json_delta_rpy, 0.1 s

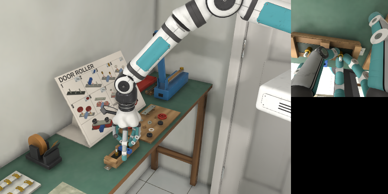R 544 399 29, 0 0 -100, -48 -88 0, 10, tips 0 -13 147, 89 -29 145, 9 12 148, -6 9 147, -89 -29 145. Camera -153 959 665, 65 -61 -44, -68 -73 1

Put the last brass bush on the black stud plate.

{"arm": {"position": {"x": 0.0, "y": 0.1, "z": 2.0}, "grip": 0.07, "middle": {"middle_x": 1.0, "middle_y": 0.9, "middle_z": 0.4}, "ring": {"ring_x": -1.4, "ring_y": 1.0, "ring_z": 0.4}}}
